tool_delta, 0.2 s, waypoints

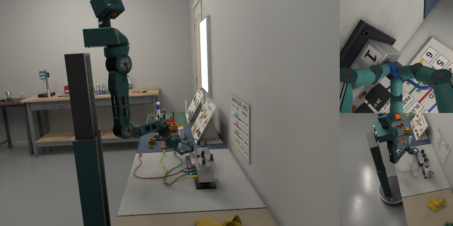R 97 573 1691, 89 43 14, 41 -90 13, 12, tips 0 -20 151, 12 7 148, -9 5 149. Base. Camera 646, -1 20 98, 100 6 0

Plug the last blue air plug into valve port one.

R499486509503499499488t500500500i487492491m509494495 B500500500
